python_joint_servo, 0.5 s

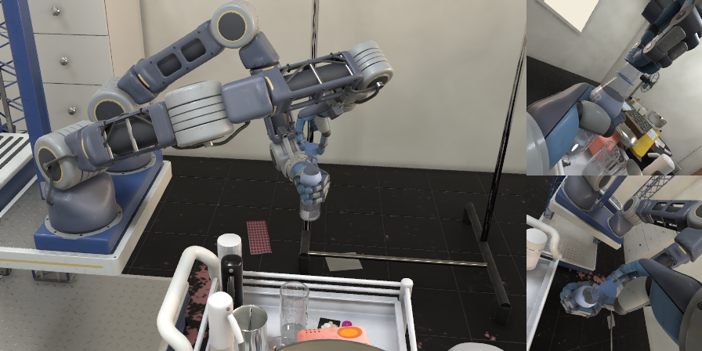R joints 30 63 82 65 -27 108 -106, 685 -70 381, 0 0 -100, -84 54 0, 23, tips 13 20 104, 20 56 105, 5 56 105, -8 36 47. L joints 3 49 9 114 -67 -78 101, 677 -109 295, -26 -97 -1, -96 26 -3, 0, tips 15 -33 99, 17 -43 100, 4 -35 101, -9 -42 99. Torso joints 288. Camera 714 -1183 913, -10 87 -48, 99 12 0
right.servo_j([0.528, 1.100, 1.434, 1.132, -0.471, 1.877, -1.852])
right.gripper.move(0.023)
right.move_thumb(0.013, 0.020, 0.104)
right.move_index(0.020, 0.056, 0.105)
right.move_middle(0.005, 0.056, 0.105)
right.move_ring(-0.008, 0.036, 0.047)
left.servo_j([0.050, 0.863, 0.164, 1.994, -1.172, -1.354, 1.756])
left.gripper.move(0.000)
left.move_thumb(0.015, -0.033, 0.099)
left.move_index(0.017, -0.043, 0.100)
left.move_middle(0.004, -0.035, 0.101)
left.move_ring(-0.009, -0.042, 0.099)
torso.move(0.288)

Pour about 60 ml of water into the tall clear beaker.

right.servo_j([0.637, 1.068, 1.413, 1.268, -0.405, 1.642, -1.648])
right.gripper.move(0.008)
right.move_thumb(0.014, 0.039, 0.098)
right.move_index(0.018, 0.045, 0.101)
right.move_middle(0.005, 0.047, 0.101)
right.move_ring(-0.008, 0.037, 0.047)
left.move_thumb(0.021, -0.071, 0.073)
left.move_index(0.017, -0.027, 0.092)
left.move_middle(0.005, -0.025, 0.096)
left.move_ring(-0.009, -0.041, 0.099)
